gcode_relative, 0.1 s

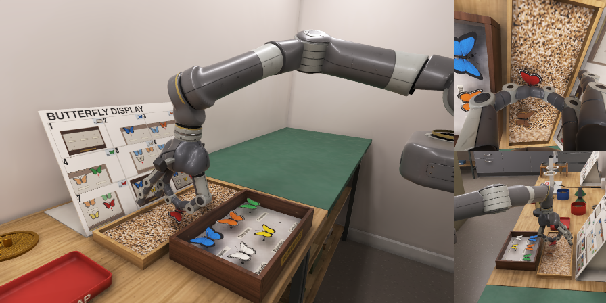R 567 406 851, 10 2 -99, 98 15 10, 0, tips 0 -11 158, 30 99 175, 0 6 160, -30 96 176. Base. Camera 132 819 1156, 57 -78 -26, -80 -60 5

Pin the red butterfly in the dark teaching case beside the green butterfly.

G91 G1 X-0.3 Y-0.2 Z0.4
